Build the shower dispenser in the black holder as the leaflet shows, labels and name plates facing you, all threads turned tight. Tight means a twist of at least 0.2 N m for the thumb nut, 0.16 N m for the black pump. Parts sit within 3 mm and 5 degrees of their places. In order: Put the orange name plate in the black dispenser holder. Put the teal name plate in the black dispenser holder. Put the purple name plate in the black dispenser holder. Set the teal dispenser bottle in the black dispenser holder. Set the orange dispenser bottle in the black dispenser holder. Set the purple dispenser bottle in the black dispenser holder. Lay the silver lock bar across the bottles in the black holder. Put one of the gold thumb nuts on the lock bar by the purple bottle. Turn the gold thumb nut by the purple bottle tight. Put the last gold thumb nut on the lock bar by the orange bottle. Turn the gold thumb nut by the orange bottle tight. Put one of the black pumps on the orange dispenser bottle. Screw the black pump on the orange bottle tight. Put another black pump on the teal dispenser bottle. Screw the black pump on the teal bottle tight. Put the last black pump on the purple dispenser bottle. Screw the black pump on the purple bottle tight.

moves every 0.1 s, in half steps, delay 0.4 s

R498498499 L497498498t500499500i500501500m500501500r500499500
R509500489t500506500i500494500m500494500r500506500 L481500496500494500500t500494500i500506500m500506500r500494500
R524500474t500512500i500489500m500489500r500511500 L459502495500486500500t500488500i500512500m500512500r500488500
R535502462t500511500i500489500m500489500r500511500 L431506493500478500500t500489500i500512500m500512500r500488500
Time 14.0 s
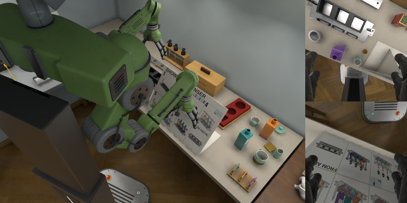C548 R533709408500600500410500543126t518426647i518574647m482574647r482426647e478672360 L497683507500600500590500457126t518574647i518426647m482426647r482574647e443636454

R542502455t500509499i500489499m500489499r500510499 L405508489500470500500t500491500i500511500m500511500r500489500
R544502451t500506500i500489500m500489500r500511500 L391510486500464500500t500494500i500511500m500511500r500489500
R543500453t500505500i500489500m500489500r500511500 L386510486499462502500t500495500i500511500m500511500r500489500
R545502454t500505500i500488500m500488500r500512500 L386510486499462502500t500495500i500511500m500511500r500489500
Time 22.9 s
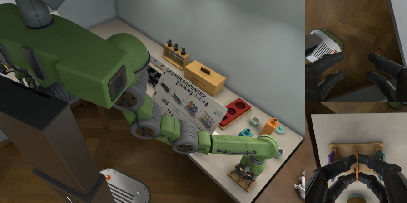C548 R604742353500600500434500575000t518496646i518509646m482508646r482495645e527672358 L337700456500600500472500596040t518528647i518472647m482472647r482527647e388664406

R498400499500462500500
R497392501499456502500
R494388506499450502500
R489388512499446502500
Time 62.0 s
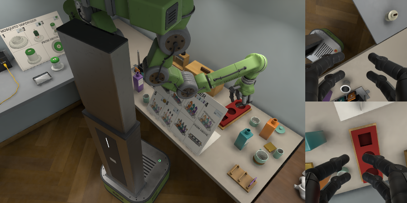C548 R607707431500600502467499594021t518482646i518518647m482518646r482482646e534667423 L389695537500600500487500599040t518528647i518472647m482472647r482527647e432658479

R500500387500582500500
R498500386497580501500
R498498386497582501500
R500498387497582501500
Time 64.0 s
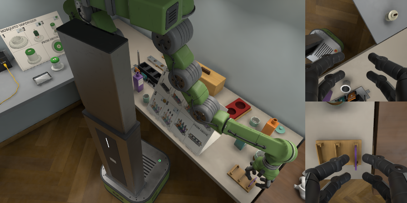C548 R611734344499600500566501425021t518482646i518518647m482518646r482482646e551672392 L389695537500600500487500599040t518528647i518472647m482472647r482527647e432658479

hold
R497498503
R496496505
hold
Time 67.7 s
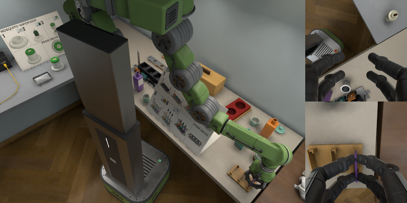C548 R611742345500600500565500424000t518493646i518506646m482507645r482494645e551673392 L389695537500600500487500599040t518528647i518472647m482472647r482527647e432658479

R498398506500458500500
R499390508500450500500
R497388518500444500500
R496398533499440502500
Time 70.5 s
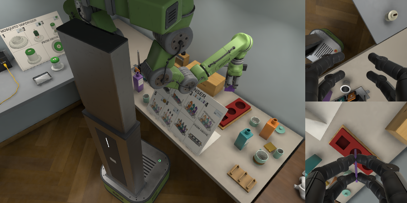C548 R599700459504600494514505599000t518493646i518506646m482507645r482494645e533666430 L389695537500600500487500599040t518528647i518472647m482472647r482527647e432658479

R421498579499450504500
R417498573499450504500r500538472
R410498569499450504500
R408498562499450504500
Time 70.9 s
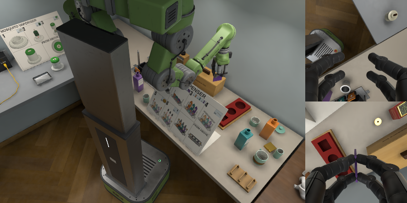C548 R586700480505600493477508597000t518493646i518506646m482507645r482494645e530664435 L389695537500600500487500599040t518528647i518472647m482472647r482527647e432658479

R404498556497450503500
R400500550497450503500
R396498542498450506500
R395498535498452506500
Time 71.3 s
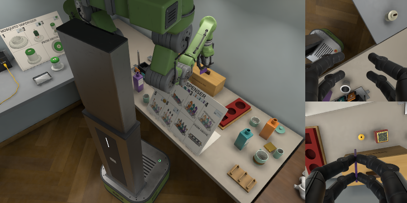C548 R568700496506600493443510581000t518493646i518506646m482507645r482494645e526663439 L389695537500600500487500599040t518528647i518472647m482472647r482527647e432658479

R392498530496452505500
R390500525496450505500
R390500519496450505500
R390498514496452505500
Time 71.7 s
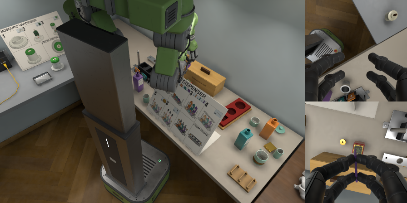C548 R547700507507599492417511554000t518493646i518506646m482507645r482494645e522661442 L389695537500600500487500599040t518528647i518472647m482472647r482527647e432658479

R388498507496452505500
R390504501496450505500
R407528497495446507500
R427556496495444507500
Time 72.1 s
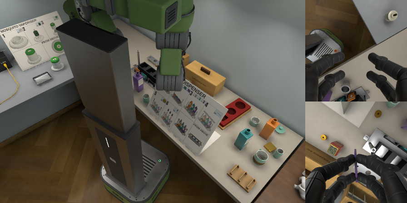C548 R524700513508599491403510520000t518493646i518506646m482507645r482494645e516659445 L388695537500600500487500599040t518528647i518472647m482472647r482527647e432658479

R456584496495444507500
R480602497495446507500
R495606496495450507500
R501598496498458506500i500458466r500538473
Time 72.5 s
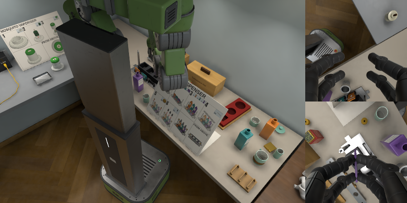C548 R501702514509599490402507482000t518493646i518506646m482507645r482494645e510659447 L388695537500600500487500599040t518528647i518472647m482472647r482527647e432658479

R501574496499472504500
R501548498501486503500
R503522499
hold
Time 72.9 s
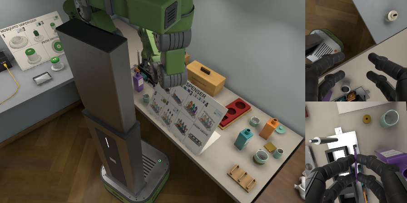C548 R494722514510599489416502445000t518493646i518506646m482507645r482494645e508669447 L388695537500600500487500599040t518528647i518472647m482472647r482527647e432658479

R503500497
hold
hold
hold
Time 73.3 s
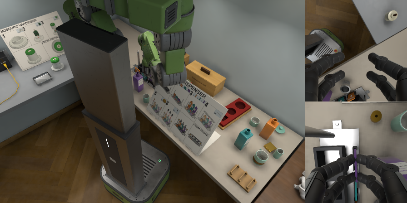C548 R494734514510599489425500434000t518493646i518506646m482507645r482494646e508672446 L388695537500600500487500599040t518528647i518472647m482472647r482527647e432658479

R501500496
R502500494
hold
R503498497
hold
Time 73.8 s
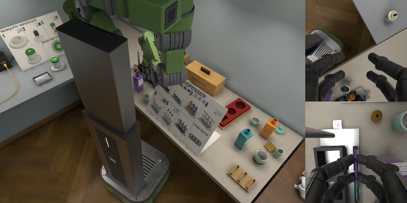C548 R494734514509599490425500434000t518493646i518506646m482507645r482494646e509673446 L388695537500600500487500599040t518528647i518472647m482472647r482527647e432658479

hold
R501504496499502502500
R501510496497504501500
R503512497
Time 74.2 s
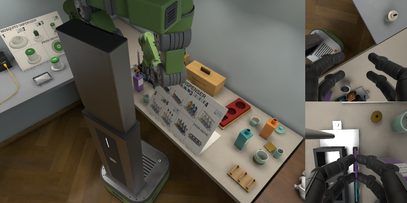C548 R495734514509599490425500434000t518493646i518506646m482507645r482494646e509673446 L388695537500600500487500599040t518528647i518472647m482472647r482527647e432658479

R503512499500502500500
R503506499
R502502501
R499498504
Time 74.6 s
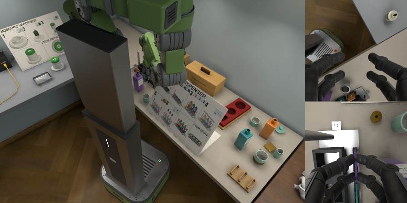C548 R495735513509599489424499435000t518493646i518506646m482507645r482494646e509673446 L388695537500600500487500599040t518528647i518472647m482472647r482527647e432658479

R496498505502500501500
R496498505504500501500
R499500502505500504500
R503500497506500507500
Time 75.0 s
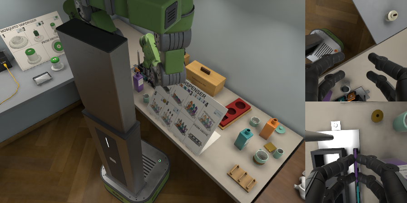C548 R495737514508599488423499436000t518493646i518506646m482507645r482494646e509673446 L388695537500600500487500599040t518528647i518472647m482472647r482527647e432658479

R505502493510500508500
R505502493510500508500
R505502493510500508500
R505502493509500505500
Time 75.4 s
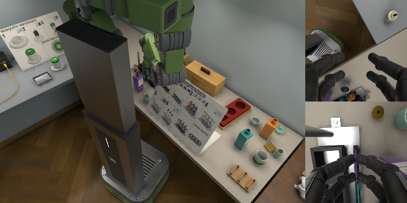C548 R494737515507599490423499436000t518493646i518506646m482507645r482494646e509674447 L388695537500600500487500599040t518528647i518472647m482472647r482527647e432658479

R503502493507500505500i500458465m500462472r500537474
hold
hold
R501500498
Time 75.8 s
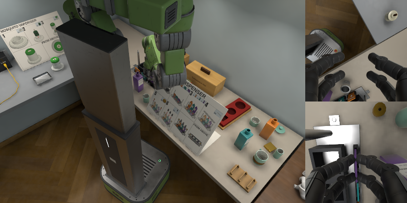C548 R495737514501600496423499436000t518493646i518506646m482507645r482494646e511676441 L388695537500600500487500599040t518528647i518472647m482472647r482527647e432658479

hold
R501502498
R501510498
R501520498
R501524498
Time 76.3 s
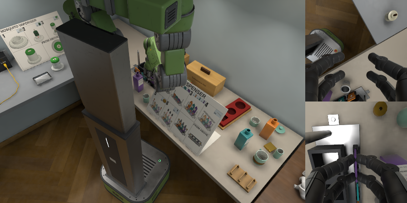C548 R495738514499600499423499436000t518493646i518506646m482507645r482494646e512676439 L388695537500600500487500599040t518528647i518472647m482472647r482527647e432658479

R501520498
R501512498
hold
hold
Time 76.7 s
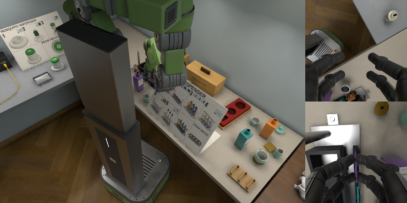C548 R495740514499600499423499436000t518493646i518506646m482507645r482494646e512677439 L388695537500600500487500599040t518528647i518472647m482472647r482527647e432658479

Rt500523487i500466476m500470481r500529483
Rt500508496i500487494m500489495r500511495
Rt500499500i500500501m500501500r500499500
Rt500499500i500501500
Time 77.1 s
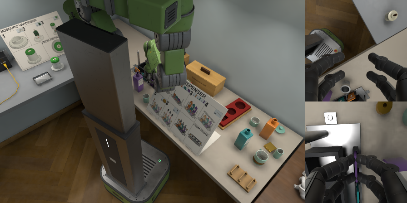C548 R495743514499600499423499436000t518493646i518506646m482507645r482494646e512677439 L388695537500600500487500599040t518528647i518472647m482472647r482527647e432658479

R501502496t500499500i500501500m500501500r500499500
Rt500498499i500501499m500501499r500499499
Rt500495500i500506500m500504500r500495500
Rt500494500i500507500m500506500r500494500
Rt500496501m500505501
Ri500503500
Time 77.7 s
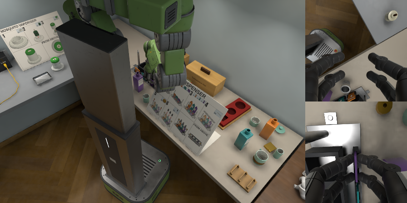C548 R495743514499600499423499436002t518490646i518509647m482509646r482491646e512677439 L388695537500600500487500599040t518528647i518472647m482472647r482527647e432658479

Rr500497501
Rr500497501
hold
Rr500496501
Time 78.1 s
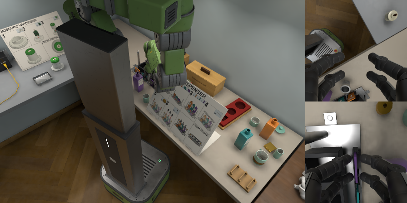C548 R495743514499600499423499436014t518485646i518515646m482514646r482487646e512677439 L388695537500600500487500599040t518528647i518472647m482472647r482527647e432658479

Rr500496502
R501496498t500497500i500503500m500503500r500492502
R501476498t500491500i500509500m500509500r500485501
R501452498t500486500i500514500m500514500r500478500
R503428499t500483500i500517500m500518500r500481499
R503410499t500483500i500518500m500519500r500484499
R504396500498502499500t500488500i500514500r500491500
R511392500i500508500r500496500
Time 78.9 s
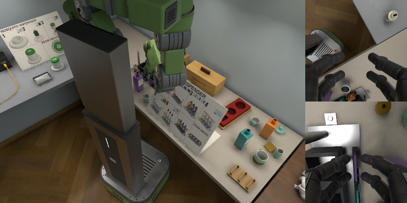C548 R495741514499600499423499436020t518482647i518518646m482517646r482480647e512677439 L388695537500600500487500599040t518528647i518472647m482472647r482527647e432658479

R533404502
R559424503498502499500
R585456500
R606486497
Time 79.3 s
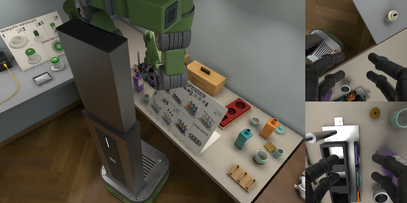C548 R496723514499600500423499436060t518462647i518537647m482538647r482460646e512673439 L388695537500600500487500599040t518528647i518472647m482472647r482527647e432658479

R614498492
R616500486501502498500
R614500481
R612500476
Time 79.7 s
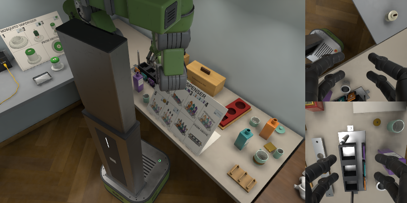C548 R507707515499600499422499437065t518459647i518540647m482540647r482459647e514666441 L388695537500600500487500599040t518528647i518472647m482472647r482527647e432658479

R610500469
R608498462499502497500
R605500454
R603500447501502498500
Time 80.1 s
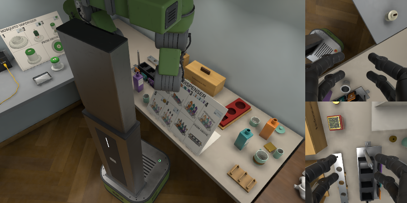C548 R531707512499600500422499438065t518459647i518540647m482540646r482459647e519665440 L389695537500600500487500599040t518528647i518472647m482472647r482527647e432658479

R599500441
R595498435
R591498429499502497500
R587500424
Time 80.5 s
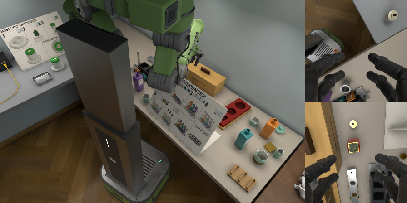C548 R554707505499600499421499438065t518459647i518540647m482540647r482459647e523663438 L389695537500600500487500599040t518528647i518472647m482472647r482527647e432658479

R580500417e512490481
R576500413e512488481 Le500500500
R569498408499502497500
R562500404
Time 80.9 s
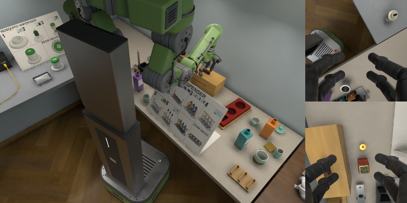C548 R575707492499600500421499439065t518459647i518540647m482540646r482459647e527662435 L389695537500600500487500599040t518528647i518472647m482472647r482527647e432658479

R557500400
R551500398
R544500395499502497500
R540498393
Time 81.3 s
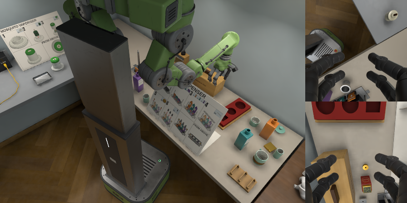C548 R591707474499600500420499440065t518459647i518540647m482540647r482459647e530660431 L389695537500600500487500599040t518528647i518472647m482472647r482527647e432658479

R535498391
R529498389
R523500387498502499500
R522500386
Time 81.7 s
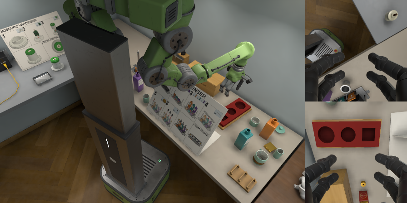C548 R602707452499600500419500441065t518459647i518540647m482540646r482459647e532659427 L389695537500600500487500599040t518528647i518472647m482472647r482527647e432658479

R519500387
R516502389498502499500
R515506392
R512510406
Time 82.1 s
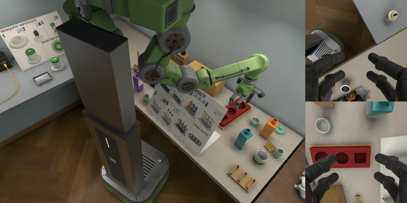C548 R609707429500600501419500441065t518459647i518540647m482540646r482459647e534658422 L389695537500600500487500599040t518528647i518472647m482472647r482527647e432658479

R507522443
R504530478
R499522497
hold
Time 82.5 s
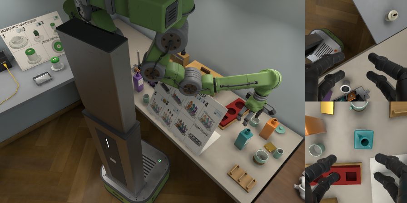C548 R613708405500600501418500442065t518459647i518540647m482540646r482459647e538657417 L389695537500600500487500599040t518528647i518472647m482472647r482527647e432658479

hold
hold
hold
hold
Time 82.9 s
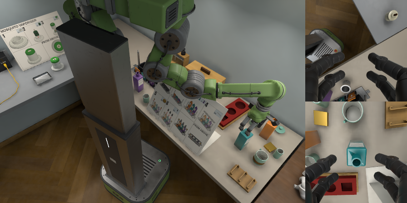C548 R614713398499600500418500442065t518459647i518540647m482541646r482459647e540659415 L389695537500600500487500599040t518528647i518472647m482472647r482527647e432658479

hold
R497498501
hold
hold
hold
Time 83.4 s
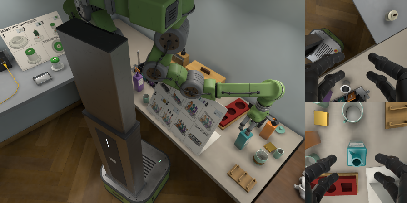C548 R614713398500600500418500442065t518459647i518540647m482541646r482459647e540659415 L389695537500600500487500599040t518528647i518472647m482472647r482527647e432658479

R497518497501506498500
R497538497503510499500
R497552497502508501500
R499552497
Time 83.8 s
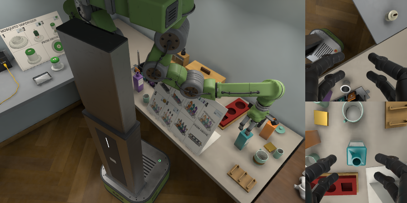C548 R614713398500600500418500442065t518459647i518540647m482541646r482459647e539659415 L389695537500600500487500599040t518528647i518472647m482472647r482527647e432658479

R498548499
R498536499
R499518502
hold
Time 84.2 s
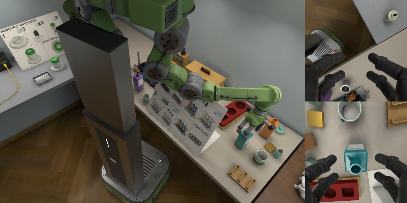C548 R614721398500600501415500447065t518459647i518540647m482541646r482459647e539662415 L389695537500600500487500599040t518528647i518472647m482472647r482527647e432658479

R498498499
hold
hold
hold
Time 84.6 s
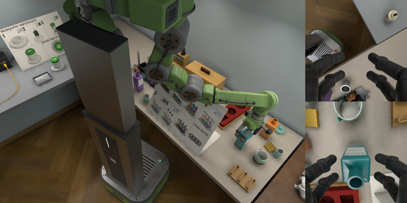C548 R614728398500600501415500447065t518459647i518540647m482541646r482459647e539664415 L389695537500600500487500599040t518528647i518472647m482472647r482527647e432658479

Rt500505500i500495500m500495500r500505500
hold
Rt500505500i500495500m500495500r500505500
Rt500505500i500495500m500495500r500505500
Rt500505500i500495500m500495500r500505500
Rt500505500i500495500m500495500r500505500
